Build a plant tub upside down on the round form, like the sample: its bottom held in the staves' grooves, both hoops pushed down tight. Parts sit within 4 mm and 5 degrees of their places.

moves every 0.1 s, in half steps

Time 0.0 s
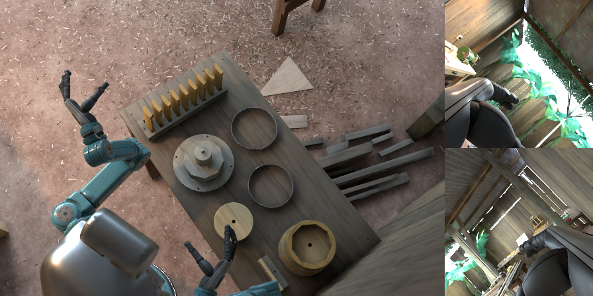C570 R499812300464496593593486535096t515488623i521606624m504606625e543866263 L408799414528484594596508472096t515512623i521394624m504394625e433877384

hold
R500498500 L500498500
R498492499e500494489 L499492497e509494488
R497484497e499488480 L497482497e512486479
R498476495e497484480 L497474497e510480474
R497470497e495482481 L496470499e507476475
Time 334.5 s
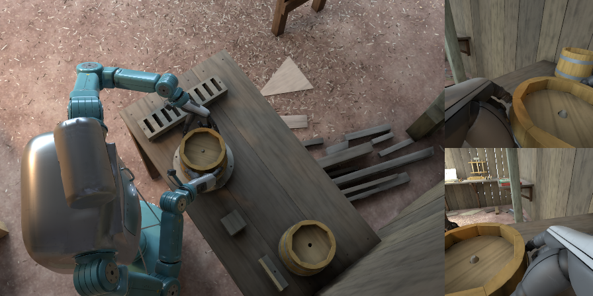C570 R494889373495573568600500508076t515486622i515610622m506544575e462881270 L491889407508570429401501490076t512515621i515391622m506457574e392862452

Lt510491502
Rt514529505
hold
hold
hold
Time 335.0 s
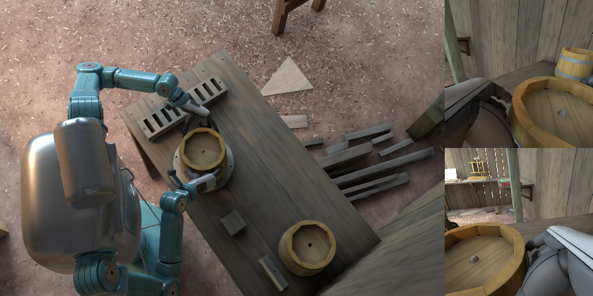C570 R494889373495573568600500508076t515486622i515610622m506544575e462881270 L491889407508570429401501490076t512515621i515391622m506457574e392862452

Rt513530505i506480506
hold
hold
hold
Rt514531505
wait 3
Lt509491503
hold
Rt514530505
hold
Rt514529506 Lt509492502
Lt509493501
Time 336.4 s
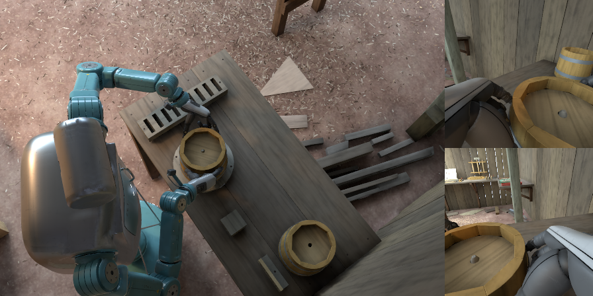C570 R494889373495573568600500508076t515486622i515610622m506544575e462881270 L491889407507570429400500490076t511514622i515391622m506457574e393861452

Rt513528506 Lt509494501
Rt513528506
Lt506493502
Lt507493502
Rt513528505
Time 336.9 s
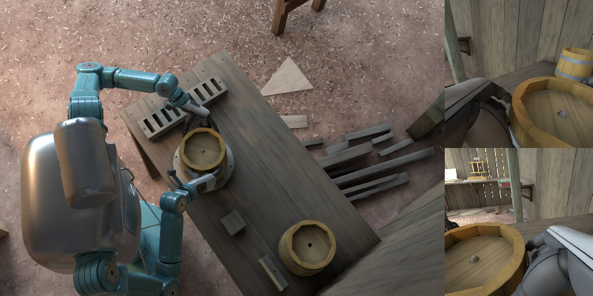C570 R494889373495573568600500508076t515486622i515610622m506544575e462881270 L491889407508570429401501490076t511515621i515391622m506457574e392862452

Lt509493502
Lt509493501
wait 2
Rt514529505
hold
Lt509492503
Rt513530505
Lt509491503
Lt509490503
Rt513529506
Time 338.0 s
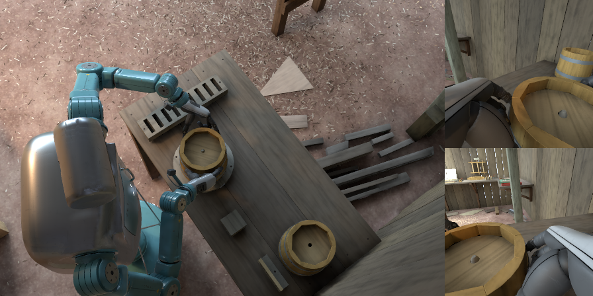C570 R494889373495573568600500508076t515486622i515610622m506544575e462881270 L491889407508570429401501490076t511515621i515391622m506457574e392862452

Rt513528506 Lt509490503
Rt513527506
hold
Rt513527506 Lt510489503
hold
hold
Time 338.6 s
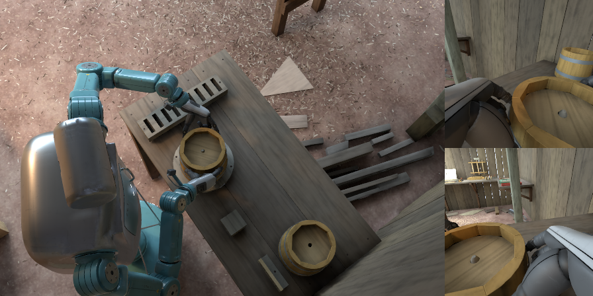C570 R494889373495573568600500508076t515486622i515610622m506544575e462881270 L491889407508570429401501490076t511515621i515391622m506457574e392862452

Rt513527505 Li506519506
hold
Rt513528505
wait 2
Rt513529505 Lt511490503
hold
Rt514529505
hold
Rt514530505
Li507519505
hold
Rt514529505
Rt514528505
hold
Rt513527505 Lt511490503
hold
Rt513526505
Rt513525505
hold
Rt513524505i505480505
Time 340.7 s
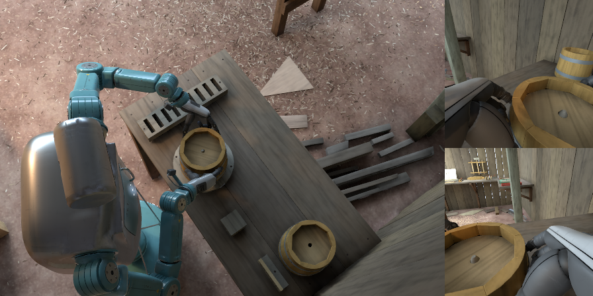C570 R494889373495573568600500508076t515485622i515610622m506544575e462881270 L491889407508570429401501490076t511515621i515391622m506457574e392862452

Lt511490503
Rt513523505
hold
Rt513523506 Lt511490503
Li506519505
Rt514523506i506481506 Lt511491502
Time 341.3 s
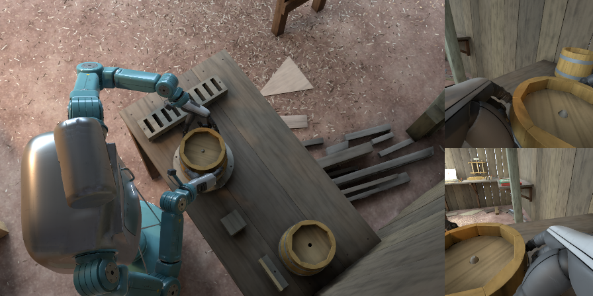C570 R494889373495573568600500507077t515484621i515609622m506544575e462881271 L491889407508570429401501490077t512516621i516391622m506457574e392862452

R494500517 L498504482
R496498511 L497502486
R499496502504498501500t513523505 L499498497499502502500t510492502
R500490489506498502500i505481505 L498492510
R504486474t510523505 L497486525i503519505
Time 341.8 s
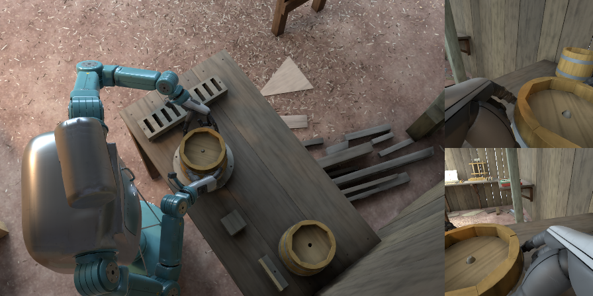C570 R494888370494572569600500508067t521491624i519603625m506544575e461881268 L491888410507570429400500490071t518512622i520397624m506457574e392861452

R504480461504500500500t507520504 L494484538500502500500t505494501i503516504
R506476451t504514502i502491502e508488452 L493480551t502497501
R505472442t500504501i498504500 L494472560t496503500i498500500
R506466438t492487497i495512497 L496466561t494504500i494488497
R506464440t490482496i495513496 L494464560i495486497
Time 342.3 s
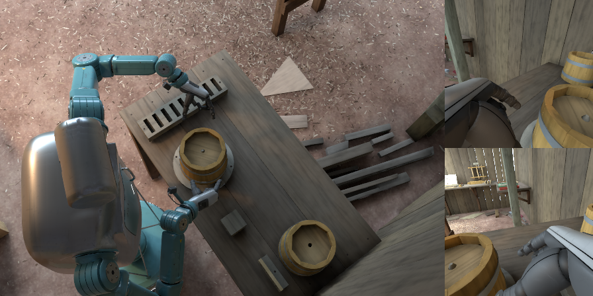C570 R496880356494571571600500508056t521500626i517598626m506544575e463878255 L490881424507570429400500491067t517511623i518402626m506457574e391855456

R505470448t492485496 L495468552i496489497
R503478465 L496478537t499501500
R502488479 L498488521
L499494508
hold
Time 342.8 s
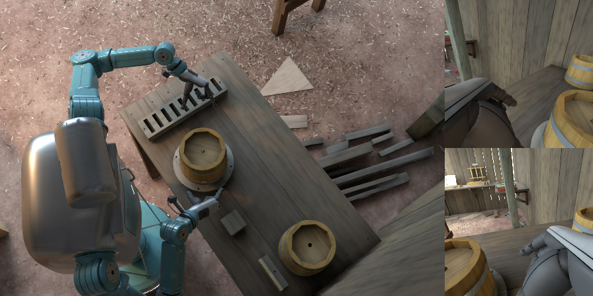C570 R496876349494571571600500508069t516488623i516601625m506544575e463874247 L489876431507570429400500491071t515513623i515396624m506457574e391853458

hold
L500502500
hold
hold
hold
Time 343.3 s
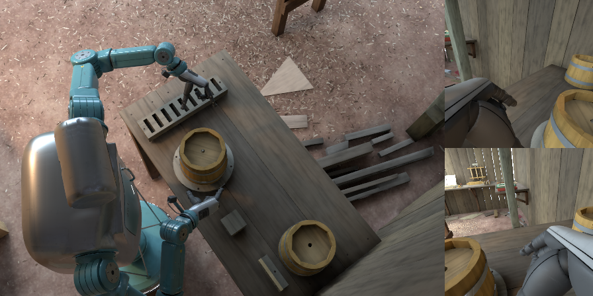C570 R496876349494571571600500508069t516488623i516601625m506544575e463874247 L489876431507570429400500491071t515513623i515396624m506457574e391853458

hold
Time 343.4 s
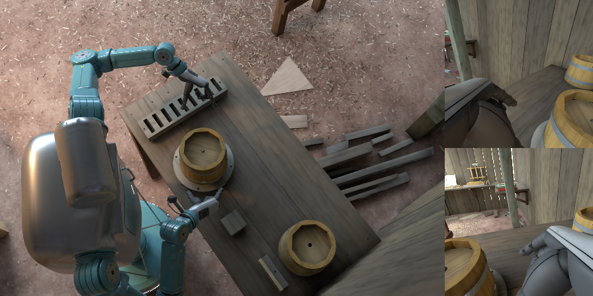C570 R496876349494571571600500508069t516488623i516601625m506544575e463874247 L489876431507570429400500491071t515513623i515396624m506457574e391853458

hold
hold
hold
hold
hold
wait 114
done
